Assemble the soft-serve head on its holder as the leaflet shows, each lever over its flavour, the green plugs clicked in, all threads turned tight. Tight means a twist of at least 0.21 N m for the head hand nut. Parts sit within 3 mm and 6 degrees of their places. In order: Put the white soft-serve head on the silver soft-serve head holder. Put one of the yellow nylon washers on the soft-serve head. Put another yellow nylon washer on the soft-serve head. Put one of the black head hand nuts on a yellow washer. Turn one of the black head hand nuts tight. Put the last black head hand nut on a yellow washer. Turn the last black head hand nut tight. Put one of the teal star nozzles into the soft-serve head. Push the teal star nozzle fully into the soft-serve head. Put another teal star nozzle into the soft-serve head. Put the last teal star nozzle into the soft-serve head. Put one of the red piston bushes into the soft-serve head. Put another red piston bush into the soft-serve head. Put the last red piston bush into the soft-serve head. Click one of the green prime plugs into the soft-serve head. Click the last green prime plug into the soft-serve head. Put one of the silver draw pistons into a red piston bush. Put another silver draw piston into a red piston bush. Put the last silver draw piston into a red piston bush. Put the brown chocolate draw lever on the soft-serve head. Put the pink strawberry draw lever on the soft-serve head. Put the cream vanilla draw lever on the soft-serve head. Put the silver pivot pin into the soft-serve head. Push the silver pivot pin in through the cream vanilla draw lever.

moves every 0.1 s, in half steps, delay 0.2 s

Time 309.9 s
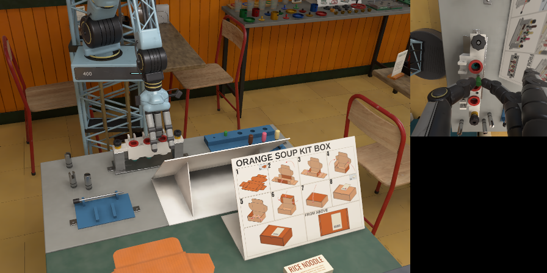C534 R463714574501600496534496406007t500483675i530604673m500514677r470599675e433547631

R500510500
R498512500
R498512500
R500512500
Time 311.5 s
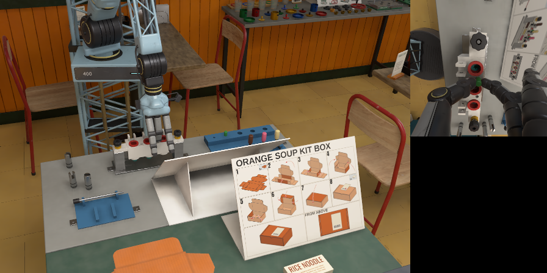C534 R463718574501600496534496406007t500484674i530604673m500514677r470599675e435549628

R500520500
R500518500
hold
hold
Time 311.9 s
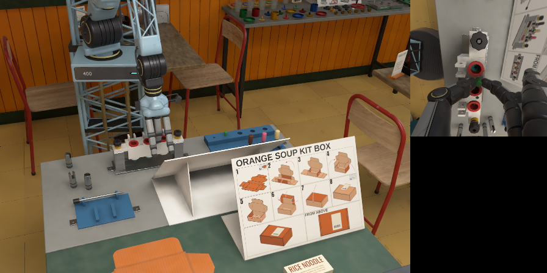C534 R463719574501600497534496406007t500484674i530604673m500514677r470599675e435549627

R500510500
R500506500
R500504500
hold
hold
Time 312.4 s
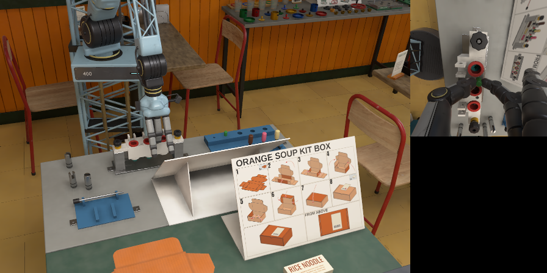C534 R463719574501600497534496406007t500484674i530604673m500514677r470599675e435549627

R500500500
R500496500
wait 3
Rt500510496i500502499m500483493
Rt500501500i500501500m500499500
Rt500499500m500501500
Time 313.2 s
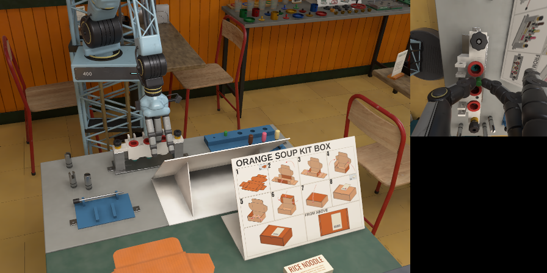C534 R463719574501600496534496406007t500483674i530605673m500514677r470599675e435549628

hold
Rt500499499m500500499
Ri500502499m500501499r500502499
Rt500498499m500502499
Rt500498500
R500486500m500501500
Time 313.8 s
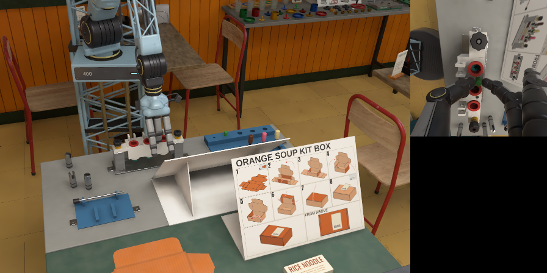C534 R463719574501600496534496406013t500481675i530605672m500517677r470600674e435549628

R502462500t500499501i500508495m500502501r500510494
R515442510t500498501i500509493m500503501r500514491
R540436526t500498501r500514490
R566456543502498502500t500498501i500512491r500513490
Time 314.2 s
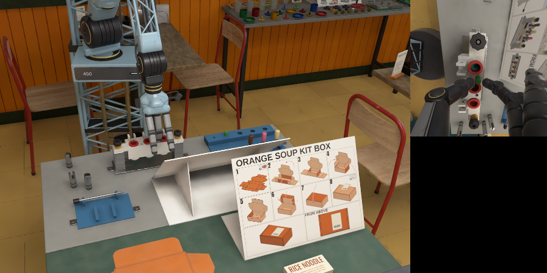C534 R464713574502600496534496406016t500479675i530609669m500519677r470606671e432546634

R583490551i500513490r500511491
R593516555i500510492
R594526557502500500500t500499500m500501500r500505496
R594528559i500504496
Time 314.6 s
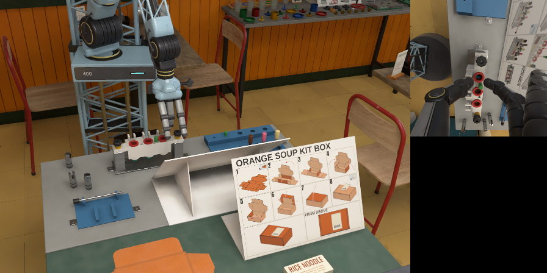C534 R478707583501600497535497406020t500477676i530619662m500521678r470621660e437545641

R592528557502500498500
R592526557
R592526557502500500500
R594526557502500500500i500501499
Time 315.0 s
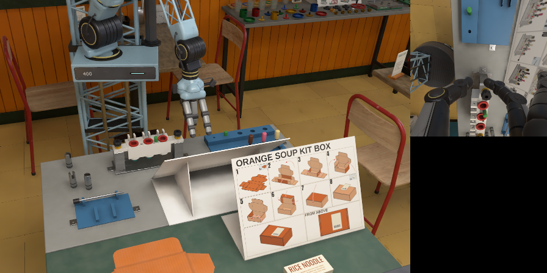C534 R499713596500600498535498406021t500477676i530623658m500521678r470625657e450549643

R594526557
R588530556502498498500
R583536553
R563542538502500498500
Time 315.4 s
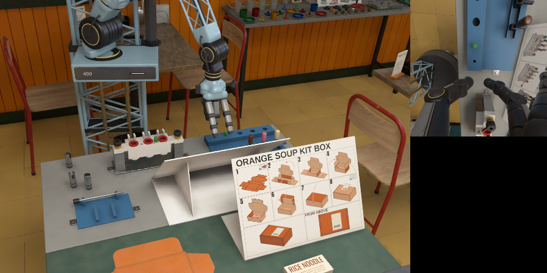C534 R519718608499600499535499406022t500477676i530624657m500521678r470625657e464556646

R533544521
R509534505
R500518500
R498506500
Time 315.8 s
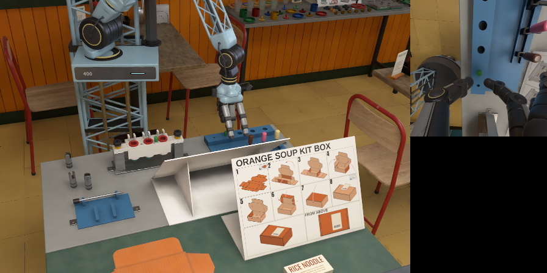C534 R530728615499600500535500406022t500477676i530625657m500521678r470625657e473563646

hold
hold
hold
R500500500
